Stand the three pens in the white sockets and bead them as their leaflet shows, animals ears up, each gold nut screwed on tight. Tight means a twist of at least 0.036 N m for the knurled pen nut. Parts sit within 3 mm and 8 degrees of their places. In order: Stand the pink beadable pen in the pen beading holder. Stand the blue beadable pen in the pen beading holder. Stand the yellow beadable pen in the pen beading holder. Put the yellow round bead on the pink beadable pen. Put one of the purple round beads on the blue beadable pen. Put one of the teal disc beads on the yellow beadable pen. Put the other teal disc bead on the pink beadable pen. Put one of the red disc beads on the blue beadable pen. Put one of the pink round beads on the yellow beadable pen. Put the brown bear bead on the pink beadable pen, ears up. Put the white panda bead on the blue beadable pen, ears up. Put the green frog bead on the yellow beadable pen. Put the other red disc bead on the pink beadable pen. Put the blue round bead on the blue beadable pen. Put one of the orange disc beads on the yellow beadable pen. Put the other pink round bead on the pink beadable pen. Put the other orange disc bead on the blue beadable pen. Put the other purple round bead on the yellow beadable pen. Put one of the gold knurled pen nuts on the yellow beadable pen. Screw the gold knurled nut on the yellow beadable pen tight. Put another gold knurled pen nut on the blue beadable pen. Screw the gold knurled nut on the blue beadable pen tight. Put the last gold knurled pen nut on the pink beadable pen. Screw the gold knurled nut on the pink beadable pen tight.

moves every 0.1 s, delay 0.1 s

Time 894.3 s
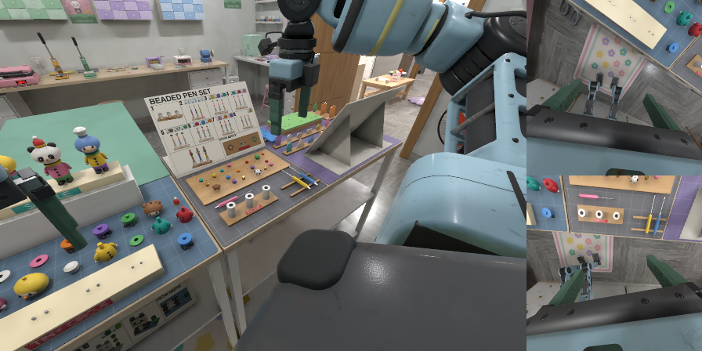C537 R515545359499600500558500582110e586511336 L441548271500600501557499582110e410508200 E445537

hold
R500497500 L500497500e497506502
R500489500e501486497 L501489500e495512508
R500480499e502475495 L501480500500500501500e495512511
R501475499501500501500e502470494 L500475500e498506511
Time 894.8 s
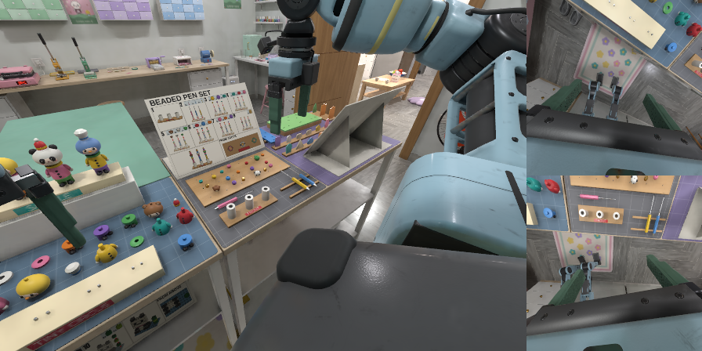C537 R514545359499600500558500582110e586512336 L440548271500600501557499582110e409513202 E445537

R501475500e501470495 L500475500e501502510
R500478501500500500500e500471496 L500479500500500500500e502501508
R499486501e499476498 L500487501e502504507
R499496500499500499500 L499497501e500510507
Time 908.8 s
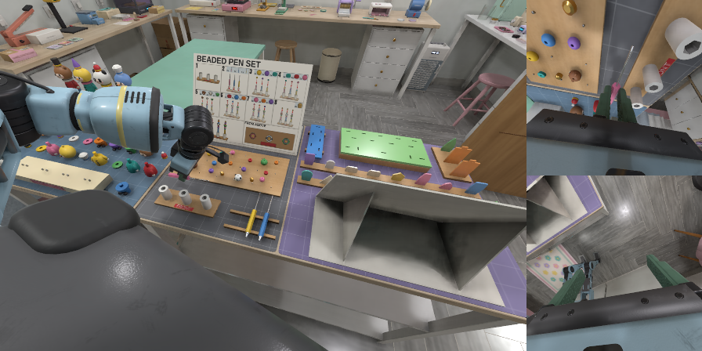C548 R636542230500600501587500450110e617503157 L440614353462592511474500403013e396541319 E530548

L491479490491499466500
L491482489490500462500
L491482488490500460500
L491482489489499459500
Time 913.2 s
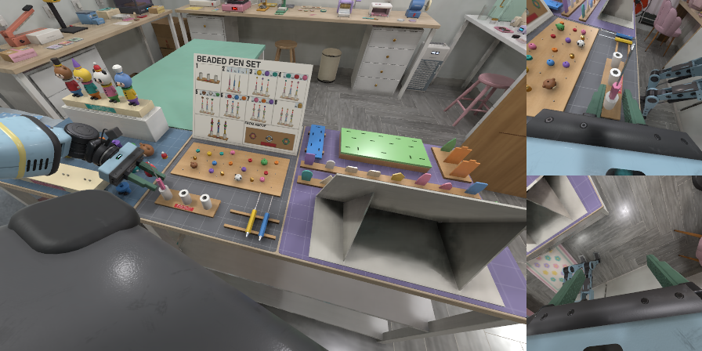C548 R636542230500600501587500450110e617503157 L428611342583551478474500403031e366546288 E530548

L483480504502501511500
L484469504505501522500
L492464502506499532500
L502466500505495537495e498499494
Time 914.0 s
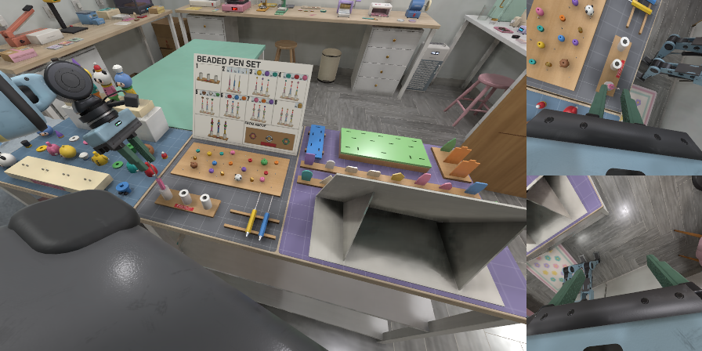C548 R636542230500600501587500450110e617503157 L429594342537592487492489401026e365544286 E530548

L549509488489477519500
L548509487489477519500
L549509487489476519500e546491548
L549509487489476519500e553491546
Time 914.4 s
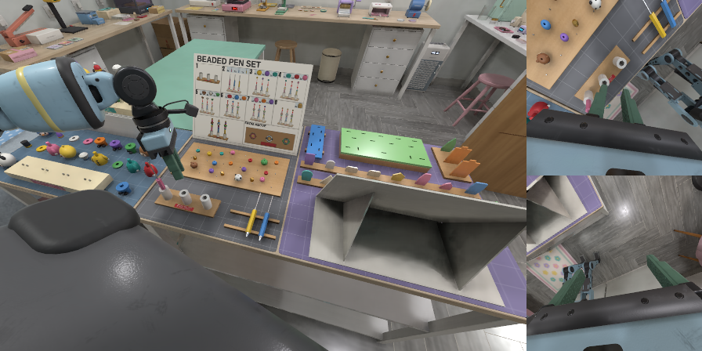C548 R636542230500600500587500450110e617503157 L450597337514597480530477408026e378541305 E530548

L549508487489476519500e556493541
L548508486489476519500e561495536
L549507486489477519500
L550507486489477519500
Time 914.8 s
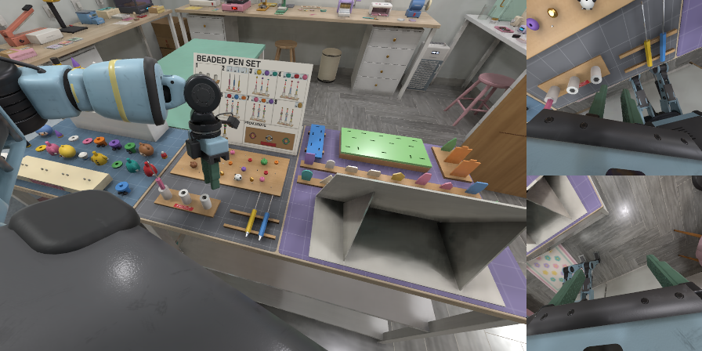C548 R636541230500600501587500450110e617503157 L471601331496594466567477429026e402537323 E530548

L550508486489477519500
L550508487490477519500
L544517488491480516500
L535526490493484513500e545517502
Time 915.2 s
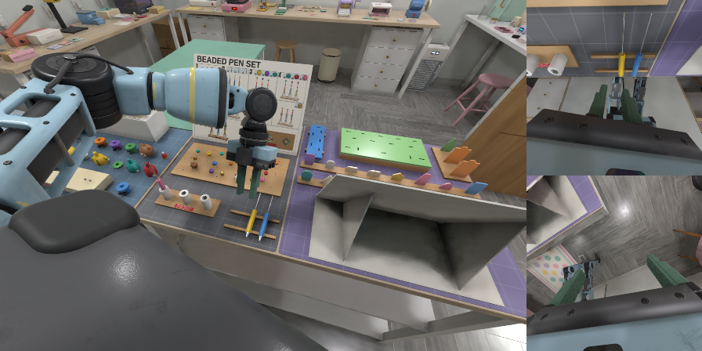C548 R636542230500600500587500450110e617503157 L493605326485584448591490459026e429540331 E530548

L520525494496490508500e528514500
L508519498e511510499
L501512500500499500500e504506500
L501505500
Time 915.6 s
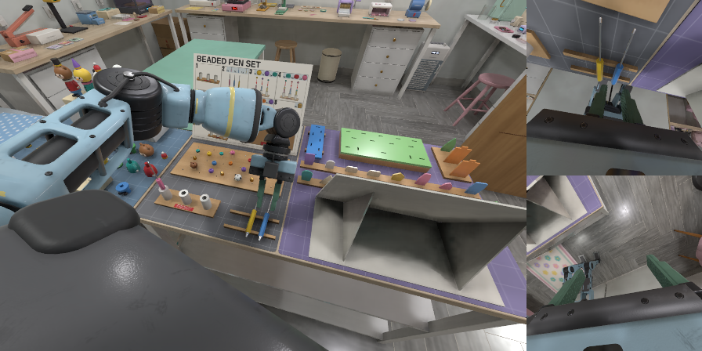C548 R636542230500600500587500450110e617503157 L503614323484578439597501475026e442546332 E530548

hold
hold
hold
hold
hold
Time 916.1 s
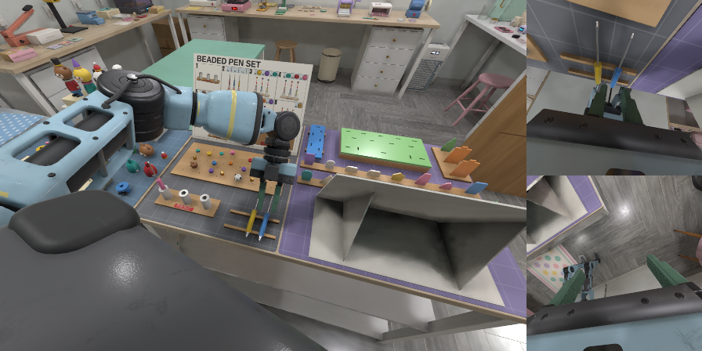C548 R636541230500600501587500450110e617503157 L503615323484578439597500475026e443547331 E530548

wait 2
L499506499
L499512498
L499516498
L500516498500501500500
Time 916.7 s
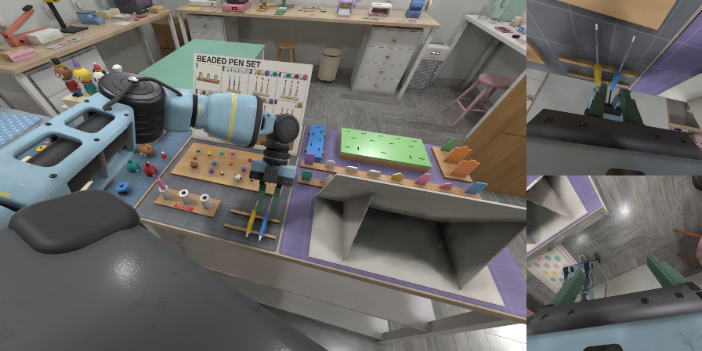C548 R636541230500600501587500450110e617503157 L503618322484578439597500475026e443548331 E530548

L500514499
L500511499500500500494
hold
L500502500500500500494
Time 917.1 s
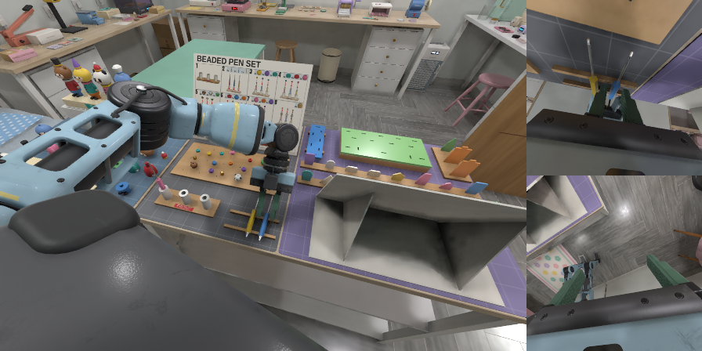C548 R636542230500600501587500450110e617503157 L503624322484578439597500474022e444552331 E530548

hold
L500500500500500500494
L500500500
L500499500
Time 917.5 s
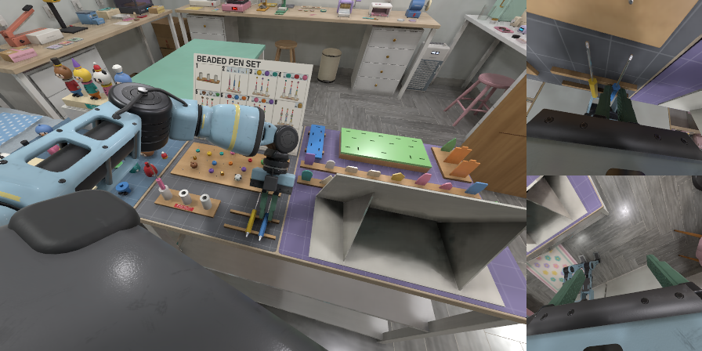C548 R636542230500600501587500450110e617503157 L503624322484578439597500474013e444552331 E530548

L500493500
L499484500501500499496
L495473502504501498500
L487466504508503496504e475472502
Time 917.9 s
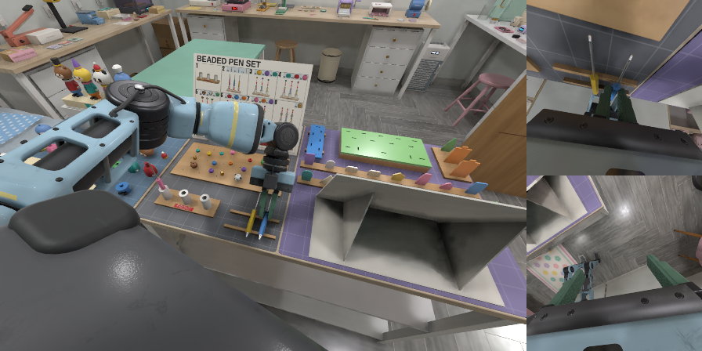C548 R636542230500600501587500450110e617503157 L503621322484578440597500474013e443550331 E530548

L476468507515505491500e456467499
L465476509521506487500e438470493
L458484511526508485500
L455488512528509484500
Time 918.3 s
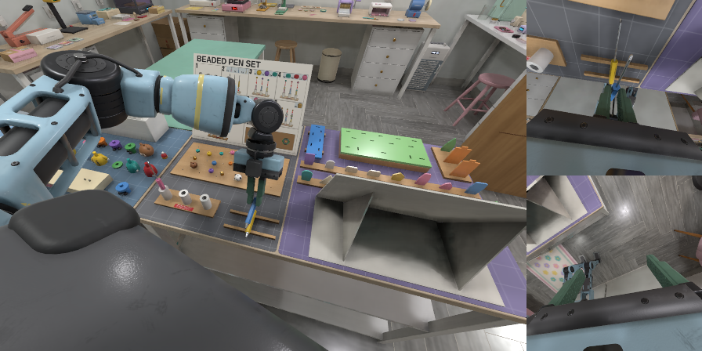C548 R636542230500600501587500450110e617503157 L493608325491591459594495468013e425538330 E530548

L456489512529509483500
L457488512529508483500
L458488512528508483500
L460487511527508484500
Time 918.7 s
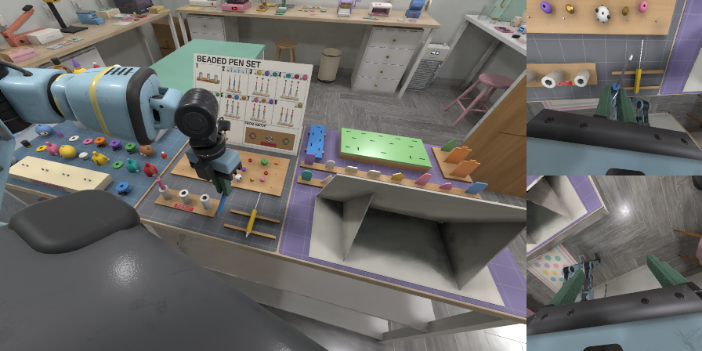C548 R636542230500600501587500450110e617503157 L474603330513599501587489452013e392536317 E530548

L461487510527508485500
L462487510526507485500
L462487510526507485500
L461488510527508484500
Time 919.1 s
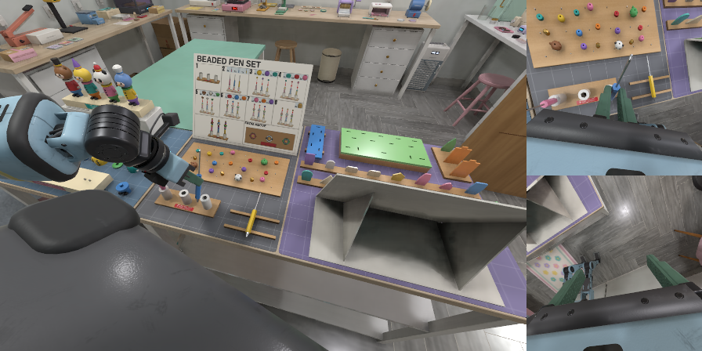C548 R636542230500600501587500450110e617503157 L457598335537586536578492438013e365545286 E530548

L468495508522506488500
L481504505513502493500
L493508502505501497500
L498506501
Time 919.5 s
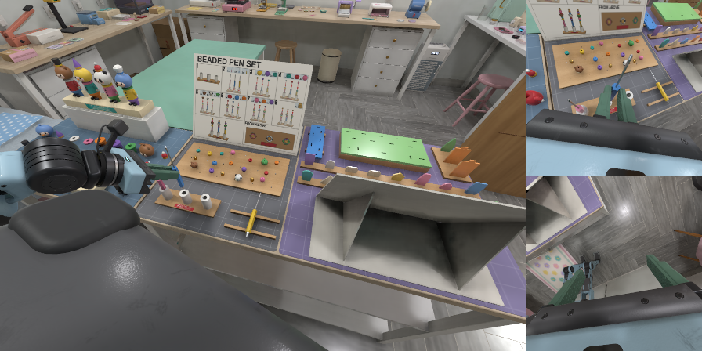C548 R636542230500600501587500450110e617503157 L444595338553564555572500431013e357549258 E530548

L499503500
hold
L500500500
hold
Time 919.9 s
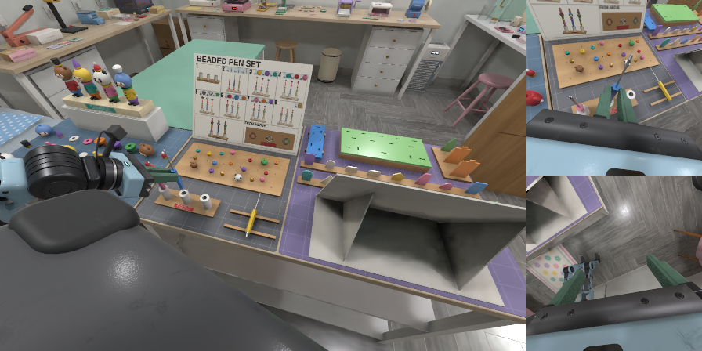C548 R636542230500600501587500450110e617503157 L443597338554563556572500430013e357549256 E530548

hold
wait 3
L500504500
L499508500
L499511500
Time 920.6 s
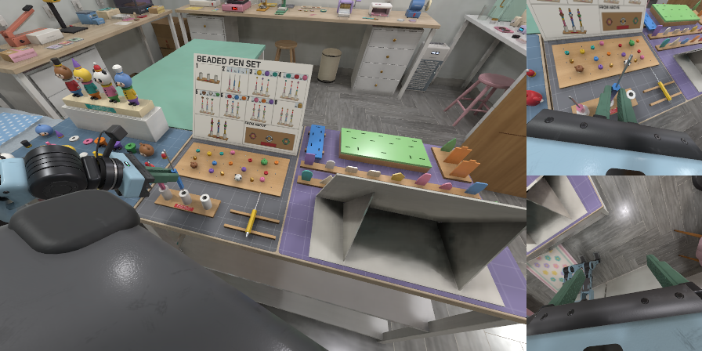C548 R636542230500600501587500450110e617503157 L443598338554563556572500430013e357549257 E530548

L500511499
L500509499
L500506500
L500504500
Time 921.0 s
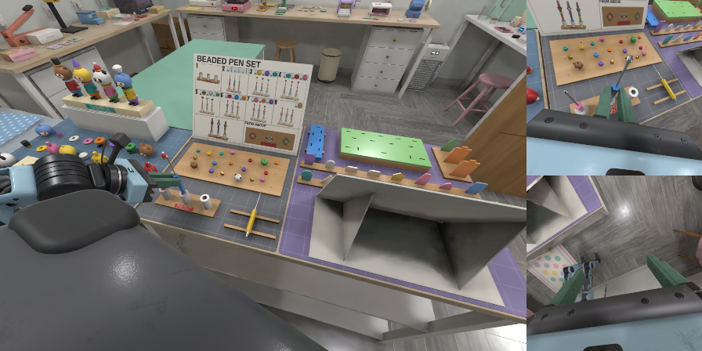C548 R636542230500600501587500450110e617503157 L443602338554563556572500430013e357549257 E530548

L500504500
L500508500e500504500
L500512500e501507501
L500513500
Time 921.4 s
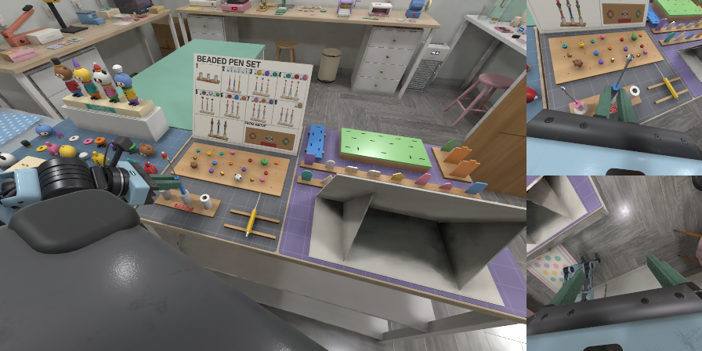C548 R636542230500600501587500450110e617503157 L443604338554563556572500431013e357550258 E530548

L500513500
L500510500
L500506500
L500503500
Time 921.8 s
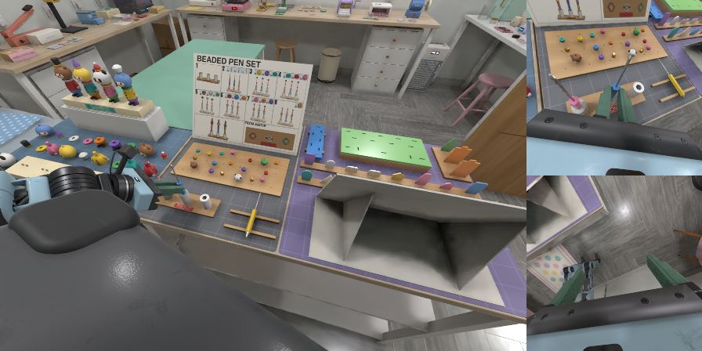C548 R636541230500600501587500450110e617503157 L443609338554563556572500430013e357552259 E530548

hold
hold
L500500500500500501518
hold
L500500500500500500500
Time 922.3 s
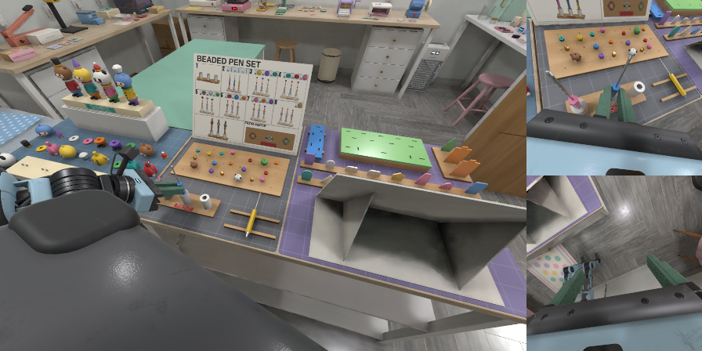C548 R636541230500600501587500450110e617503157 L443610338554563556572500430017e357553259 E530548

hold
L497498498
L493495493
L489488489497500504500e497489486
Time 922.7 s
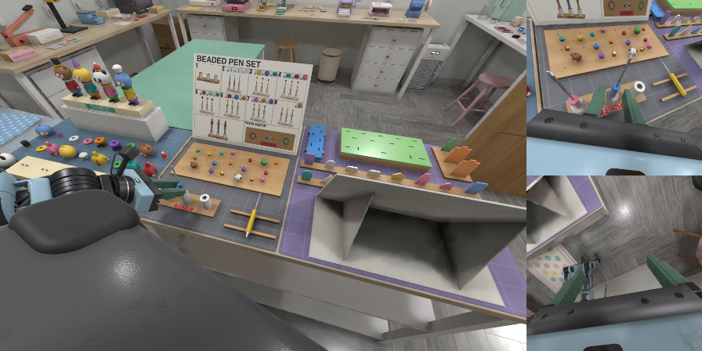C548 R636541230500600501587500450110e617503157 L443610337554563556572500430031e357552258 E530548

Re499498500 L486477487490500510500e498481492
Re501502500 L489470488483500515500e499479510
L495470490478500519500e504483534
L504472493476499520495e510489556
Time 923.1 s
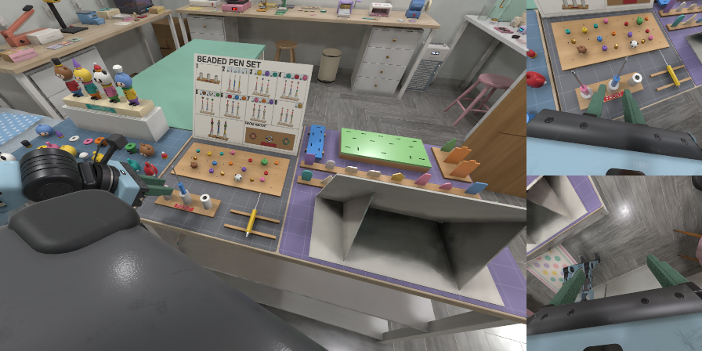C548 R636542230500600501587500450110e617503157 L438601332545576547572500431031e357546256 E530548

L519483494474496519500e521493578
L534494494474493516500
L543504495476491512500
L547510495479489509500
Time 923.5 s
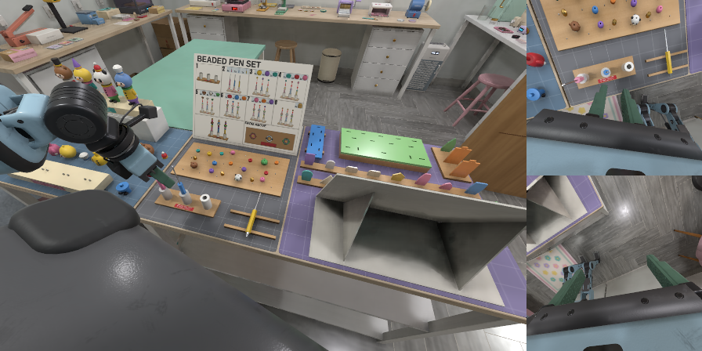C548 R636542230500600500587500450110e617503157 L445594329521597516576494436026e365542285 E530548

L548512495481489508500
L547513495481490507500
L547513495481490506500e554501543
L547512495481489506500e554503536
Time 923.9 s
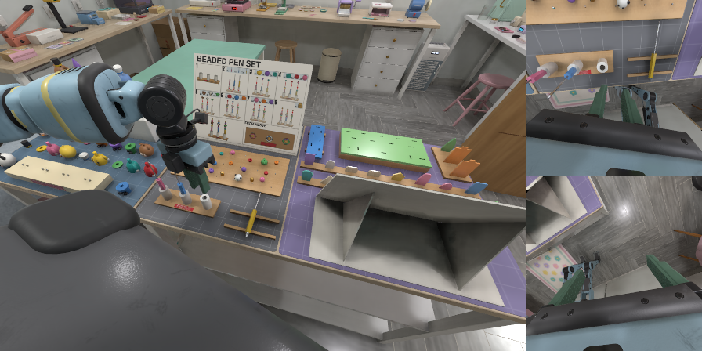C548 R636542230500600500587500450110e617503157 L465598327509599488586486452026e386543312 E530548

L548511495481489507500e554508530
L546515495482490506500e553512524
L539523496485492505500
L528529497489494504500
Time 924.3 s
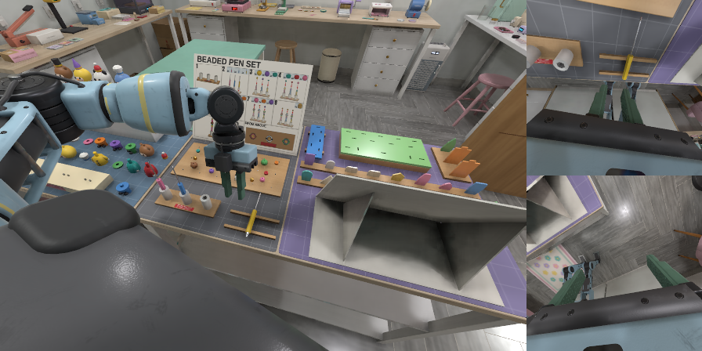C548 R636542230500600501587500450110e617503157 L486604325503592461594484470026e410545326 E530548

L515525499494496501500
L505517500498498500500
L501509500
hold
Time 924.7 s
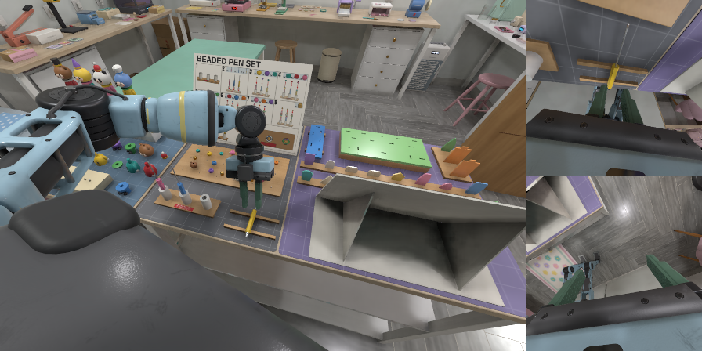C548 R636542230500600501587500450110e617503157 L494614324503587451596485478026e419552329 E530548

L500501500
hold
hold
hold
hold
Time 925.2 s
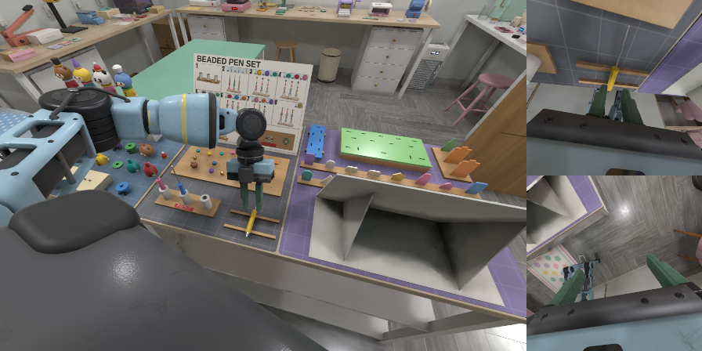C548 R636542230500600501587500450110e617503157 L494615324503587451596485478026e420552329 E530548

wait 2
L500506500
L500512501500501500500
L500516501
L500516500
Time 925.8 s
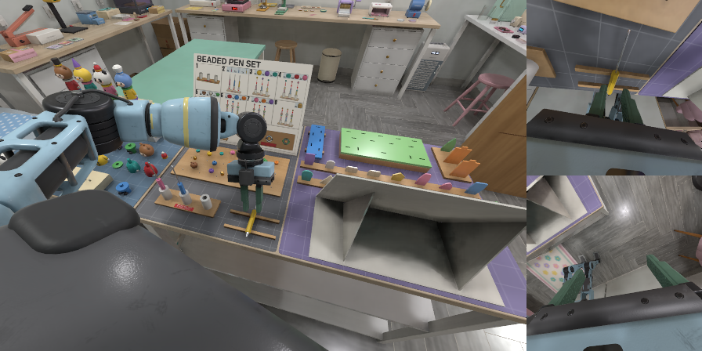C548 R636542230500600501587500450110e617503157 L494618324503587451596484477026e420553329 E530548

L499514500
L500510500500500500494
L500506500
L500502500500500500494
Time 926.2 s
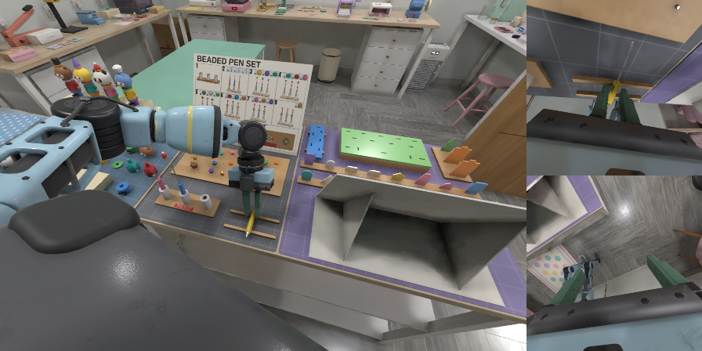C548 R636542230500600501587500450110e617503157 L494624324502587451596485477020e421556328 E530548

L500500500
L500500500500500500495
hold
L500499500
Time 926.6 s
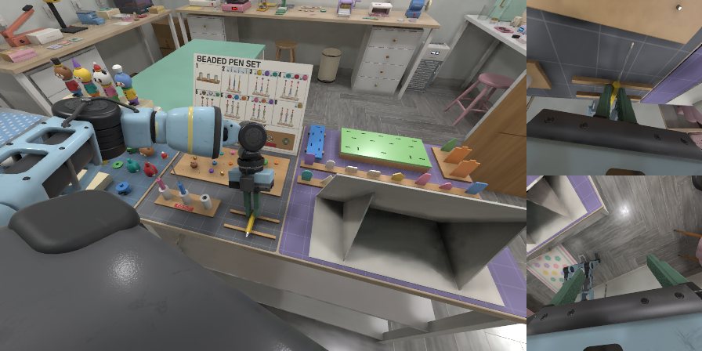C548 R636542230500600501587500450110e617503157 L494624324502587451596485477012e421556328 E530548

L500492500
L500483500500500500496e497489501
L500469500501501499500
L498460501503501498500
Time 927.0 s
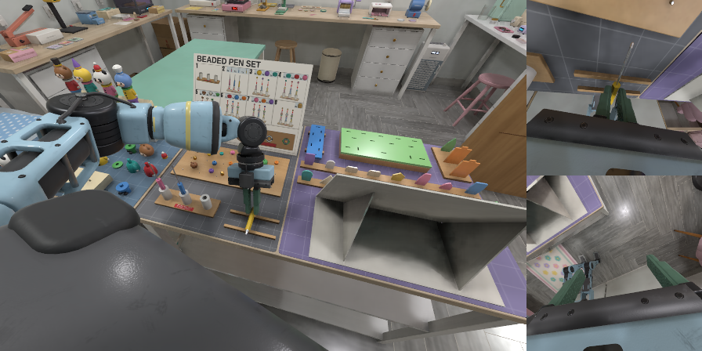C548 R636542230500600501587500450110e617503157 L494619324502587451596485477012e421554329 E530548

L493462502507502496500
L488471503512504493500
L482480506519506489500
L477486508525508486500
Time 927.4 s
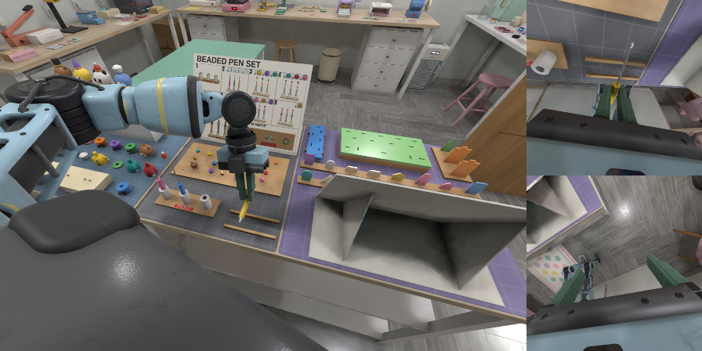C548 R636542230500600501587500450110e617503157 L490604325508593464593480470012e413547327 E530548

L473491508530509483500
L472495509532509482500
L472496509532510482500
L472495509533510482500
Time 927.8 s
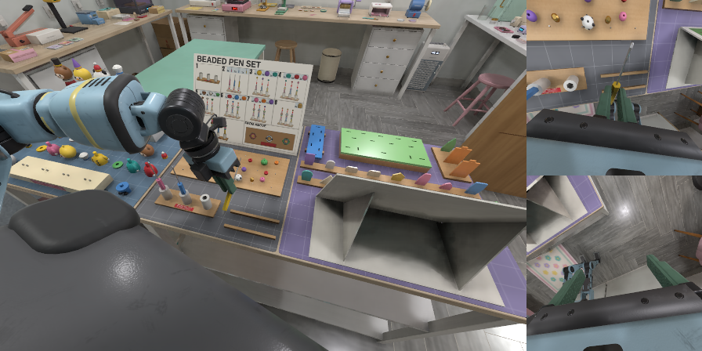C548 R636542230500600501587500450110e617503157 L479601329530595505583477448012e389544315 E530548

L472494508533510481500
L472493507532510481500
L474492508531509482500e463492434
L476491506529508484500e472499438
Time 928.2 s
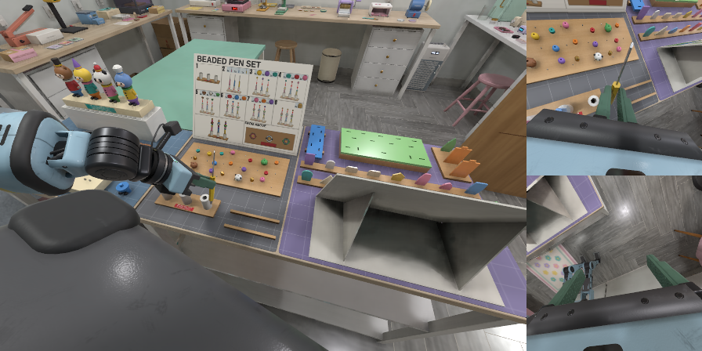C548 R636542230500600501587500450110e617503157 L466598333556572540568487428012e366542289 E530548

L482494503522506487500e482507452
L488500500514504492500
L494502501508502496500
L497502501504501498500
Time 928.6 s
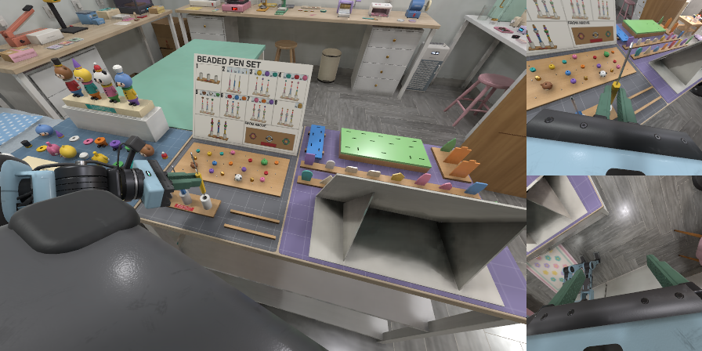C548 R636542230500600501587500450110e617503157 L459597334570549553561499421012e358544268 E530548

hold
hold
hold
hold
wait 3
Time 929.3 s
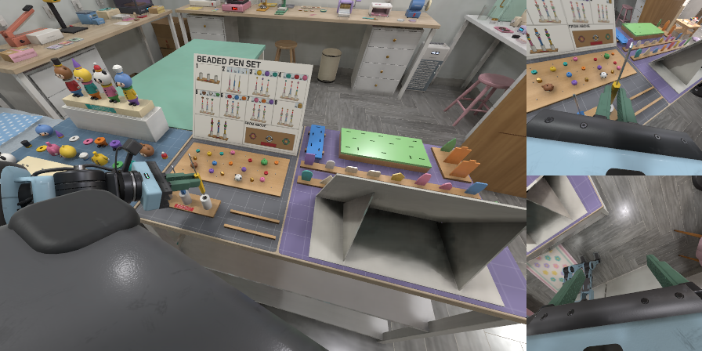C548 R636542230500600501587500450110e617503157 L459597334570547553561500420012e358545266 E530548

L500503500500501500500
L500505500500502500500
L500506499500503500500
L500507499
L500509499500501500500
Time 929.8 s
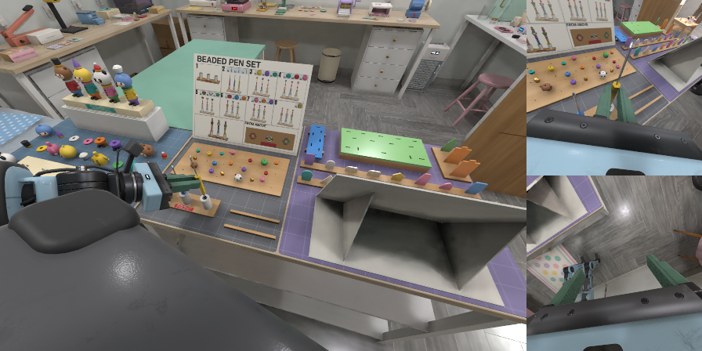C548 R636542230500600501587500450110e617503157 L459599334572547552558500419012e358545267 E530548

L500510500
L500508500
L500505500
L500504500
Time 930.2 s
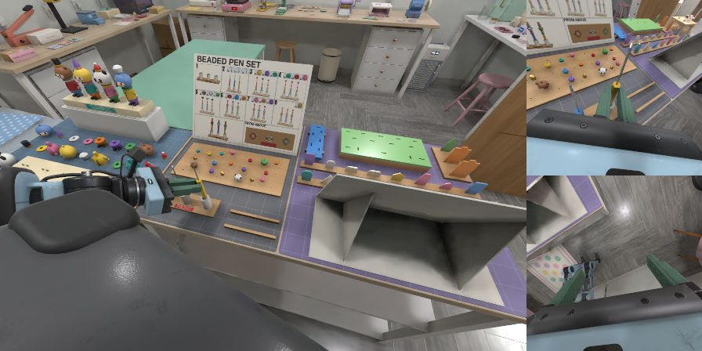C548 R636542230500600501587500450110e617503157 L459603334572547551558500418012e358547268 E530548

L500504500
L500508500
L500512500
L500514500
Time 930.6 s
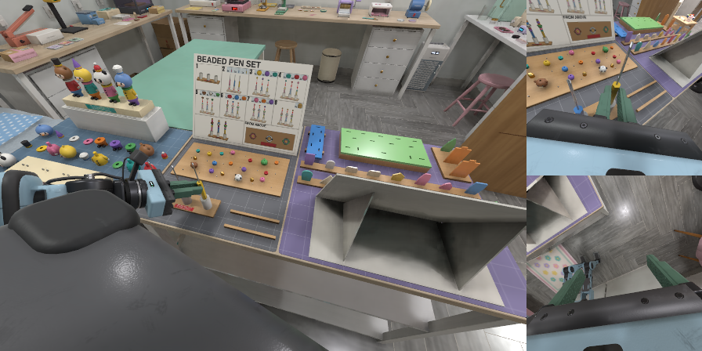C548 R636542230500600501587500450110e617503157 L459605334572547551558500418012e359549268 E530548

L500513500
L500510500
L500506500
L500504500
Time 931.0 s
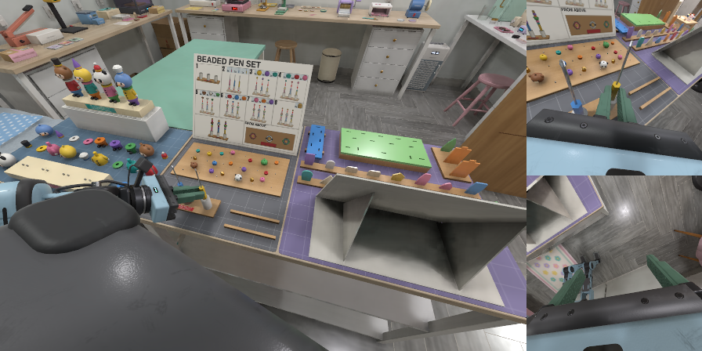C548 R636542230500600501587500450110e617503157 L459610334572547551558500418012e359553268 E530548

hold
hold
L500501500500500500518
hold
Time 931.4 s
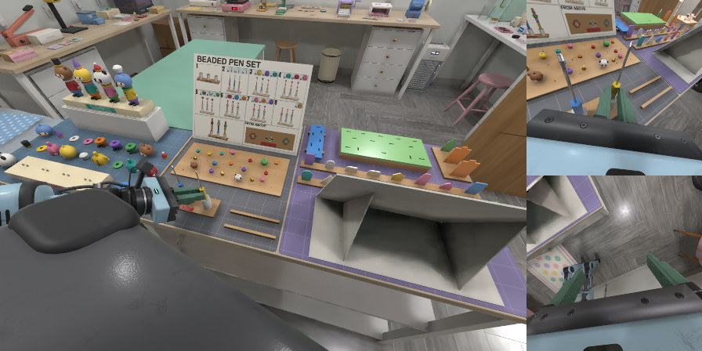C548 R636542230500600501587500450110e617503157 L459611334572547551558500418012e359554268 E530548

hold
hold
L499498500499500501500
L497495499497500504500
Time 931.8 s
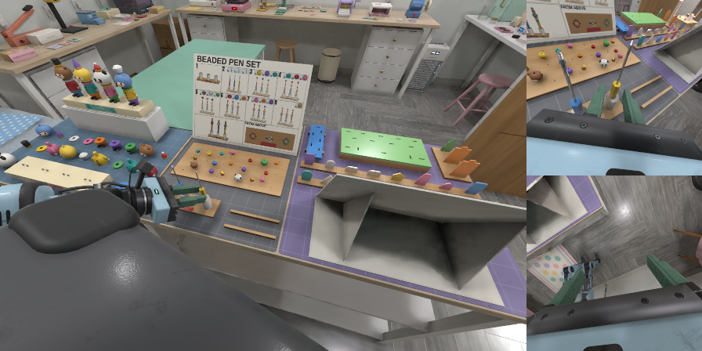C548 R636542230500600501587500450110e617503157 L459611334572547551558500418030e359554268 E530548

L496491497495500508500
Re500500501 L496489497493500510500e501470512
L497487498492500511500e502476509
L497486498492500512500e502483507
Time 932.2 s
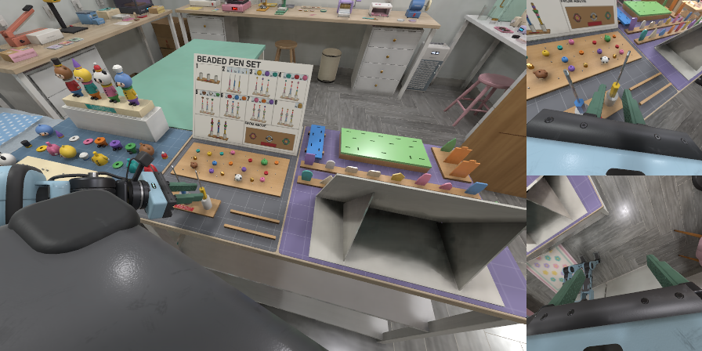C548 R636542230500600501587500450110e617503157 L457608333567557548558500418030e359544272 E530548

L497485497492500512500e501485506
L497485497492501512500e502490507
L497479499489500515500e505497514
L499472500486500519500
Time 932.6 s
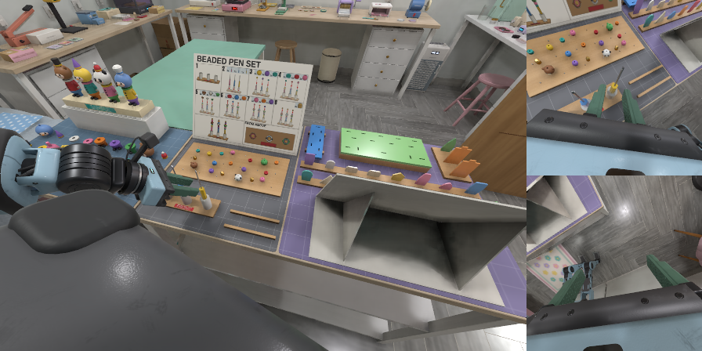C548 R636542230500600501587500450110e617503157 L456601332556573540557501418030e360537275 E530548

L500467500484500522500
L499467503484499523500
L499467507483498523500
L499474515484495521495
